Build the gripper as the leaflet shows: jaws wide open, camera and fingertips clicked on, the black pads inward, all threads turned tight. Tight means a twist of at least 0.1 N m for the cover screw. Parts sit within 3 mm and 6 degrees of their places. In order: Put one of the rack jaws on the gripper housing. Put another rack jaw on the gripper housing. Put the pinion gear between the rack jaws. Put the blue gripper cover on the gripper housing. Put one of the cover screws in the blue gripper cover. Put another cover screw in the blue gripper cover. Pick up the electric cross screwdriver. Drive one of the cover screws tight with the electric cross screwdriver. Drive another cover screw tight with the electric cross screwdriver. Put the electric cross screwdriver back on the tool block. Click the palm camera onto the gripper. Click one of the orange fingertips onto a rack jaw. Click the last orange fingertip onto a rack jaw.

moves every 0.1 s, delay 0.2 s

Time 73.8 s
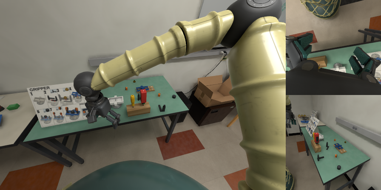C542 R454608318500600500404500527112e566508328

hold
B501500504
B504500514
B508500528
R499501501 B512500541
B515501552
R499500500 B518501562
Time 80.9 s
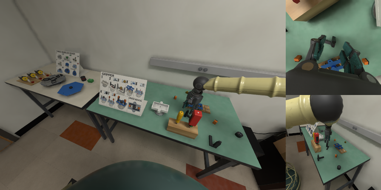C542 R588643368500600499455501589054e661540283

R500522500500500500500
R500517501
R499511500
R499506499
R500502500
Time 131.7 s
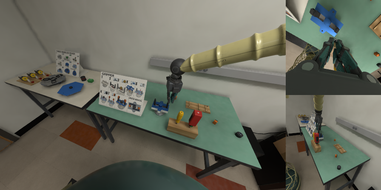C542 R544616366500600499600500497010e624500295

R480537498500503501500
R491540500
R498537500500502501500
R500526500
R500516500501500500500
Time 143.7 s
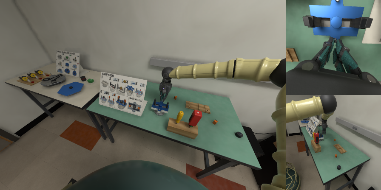C542 R543639395500600500419500558010e627539320

R499502501
R499504501
R500504500
R500503500
R500502500
R500502500
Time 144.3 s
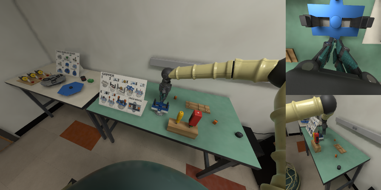C542 R543641395500600499419500558010e626540320

R500503500
R499503500
R499502500
R500502500
R500502499
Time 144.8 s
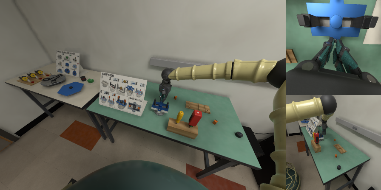C542 R543642395500600499419500558010e626541321

R500503500501500500500
hold
hold
R499501500500500500512
hold
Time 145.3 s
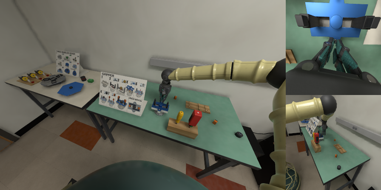C542 R543643395500600500419500558010e626541321

R500501500
hold
R500500500
R500496500
R500491500
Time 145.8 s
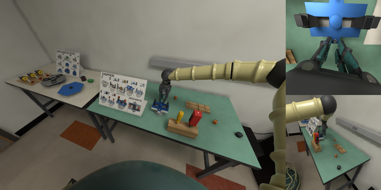C542 R543643395500600500419500558021e626541321

R499483500
R500476499
R502469497
R504465493500499500536
R508466485500498500500
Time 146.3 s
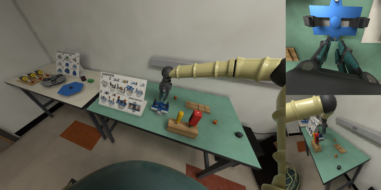C542 R543637395500600500419500558022e627538319

R513469476500497500500e516480477
R518471468500496500500
R523473461499495500500
R525475456499494500500
R526475455499494500500
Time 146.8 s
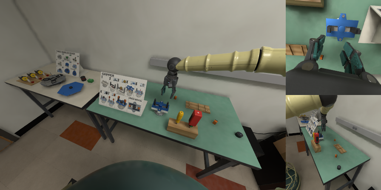C542 R548621387500600501417499555058e635528307

R526475455499495500500
R526476455499495499500
R526479454499494499500
R526482454499494500500
R526488455499494500500
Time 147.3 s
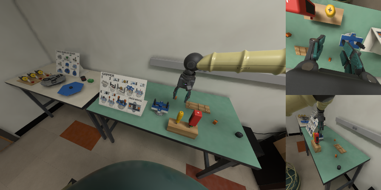C542 R563606361500600501411499546058e652523284

R524494458498495500500
R520501466498496500500
R515505475499497499500
R509507485
R503506492
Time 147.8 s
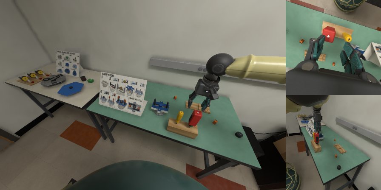C542 R576600338499600501407499536058e666527260

R500504497
hold
hold
hold
R500503500500499500500
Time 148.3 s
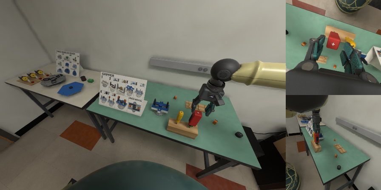C542 R578603334500600500406500535058e668529256

R500507500
R499512499500499500500
R499517499
R499522500
R500525500500499500500
R500526500
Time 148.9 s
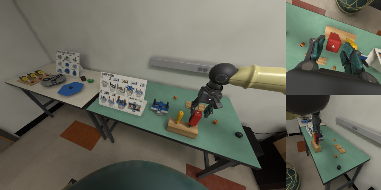C542 R578608333500600500406500534058e669531257

R499524500
R499519500
R499515500
R500509499
R500505500e502506501
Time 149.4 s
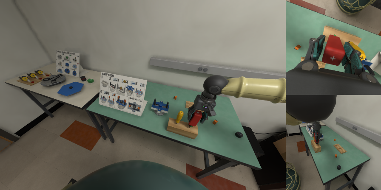C542 R578621333500600500406500533058e669535261

R500502500
hold
hold
R499500500500500500460
R499500500500500500460
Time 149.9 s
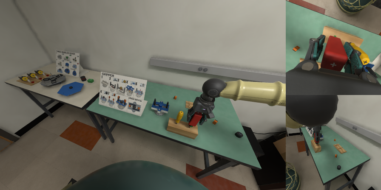C542 R578624333500600500406500533058e670537261

R499500500500500500460
R500499500500500500460
R500499500500500500490
R500499500500500500490
R499499500500500500490
